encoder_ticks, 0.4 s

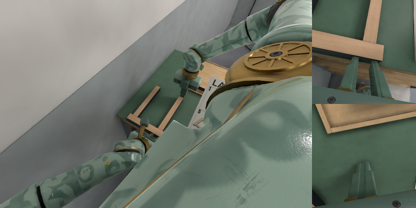R joints 62 88 -104 97 -96 53 70, 271 -498 23, -2 19 -98, -99 -12 -1, 0. L joints 57 -11 -112 83 43 -44 -133, 244 -248 18, 7 -65 -76, -99 -11 0, 20. Torso joints 427. Base. Head -52 54. Camera 84 -57 604, 36 -45 -81, -78 -62 0
2754,3054,868,3153,951,2647,2847,0,2702,1924,771,2988,2540,1550,537,20,427,0,0,2048,1462,2667

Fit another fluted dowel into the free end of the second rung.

2747,3172,884,3222,887,2650,2951,0,2698,1922,773,2984,2534,1555,536,20,427,0,0,2048,1462,2667
